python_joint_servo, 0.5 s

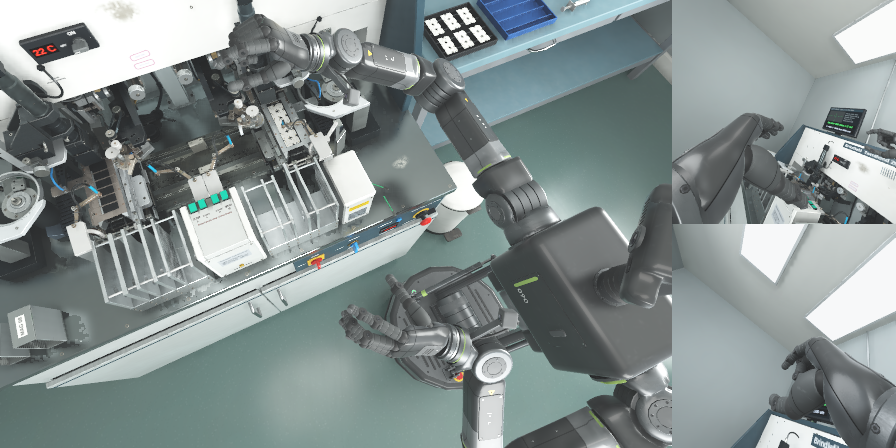R joints 4 94 34 85 -21 10 111, 508 -553 1394, 99 5 -14, 13 10 99, 27, tips 15 18 124, 15 76 125, 6 43 74, -10 40 66, -22 38 59. L joints 72 5 -56 120 -4 -62 115, 433 -168 1249, 32 -94 -8, -80 -23 -55, 96, tips 15 12 123, 21 -106 124, 4 -106 125, -13 -107 122, -28 -104 102. Torso joints 248. Camera 543 -119 1848, -17 -30 -94, -91 42 3
right.servo_j([0.063, 1.634, 0.590, 1.483, -0.362, 0.168, 1.937])
right.gripper.move(0.027)
right.move_thumb(0.015, 0.018, 0.124)
right.move_index(0.015, 0.076, 0.125)
right.move_middle(0.006, 0.043, 0.074)
right.move_ring(-0.010, 0.040, 0.066)
right.move_little(-0.022, 0.038, 0.059)
left.servo_j([1.263, 0.089, -0.977, 2.094, -0.075, -1.077, 2.005])
left.gripper.move(0.096)
left.move_thumb(0.015, 0.012, 0.123)
left.move_index(0.021, -0.106, 0.124)
left.move_middle(0.004, -0.106, 0.125)
left.move_ring(-0.013, -0.107, 0.122)
left.move_little(-0.028, -0.104, 0.102)
torso.move(0.248)

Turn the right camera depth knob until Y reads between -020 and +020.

right.servo_j([0.317, 1.745, 0.354, 1.345, -0.784, 0.578, 1.832])
right.move_middle(0.007, 0.044, 0.074)
right.move_ring(-0.010, 0.040, 0.067)
right.move_little(-0.021, 0.038, 0.059)
left.servo_j([1.355, 0.049, -1.012, 2.007, 0.012, -1.033, 1.959])
torso.move(0.249)
